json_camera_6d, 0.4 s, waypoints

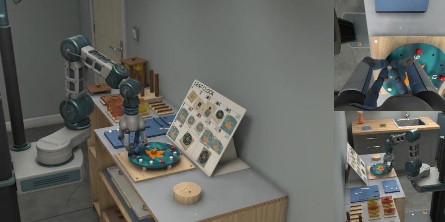R -141 155 1799, 0 93 38, 94 13 -33, 15, tips 0 -17 157, 18 0 157, 0 17 158, -17 0 158. Base. Camera 871, 0 -93 -38
{"arm": {"position": [-0.141, 0.155, 1.799], "rotation": [0.354, -0.351, 0.867, 0.935, 0.134, -0.328], "gripper": 0.015, "thumb": [0.000, -0.017, 0.157], "index": [0.018, 0.000, 0.157], "middle": [0.000, 0.017, 0.158], "ring": [-0.017, 0.000, 0.158]}, "base": [0.000, 0.000, 0.000]}

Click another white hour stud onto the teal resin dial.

{"arm": {"position": [-0.141, 0.152, 1.797], "rotation": [0.354, -0.351, 0.867, 0.935, 0.134, -0.328], "gripper": 0.017, "thumb": [0.000, -0.018, 0.157], "index": [0.017, 0.000, 0.157], "middle": [0.000, 0.018, 0.158], "ring": [-0.017, 0.000, 0.158]}, "base": [0.000, 0.000, 0.000]}
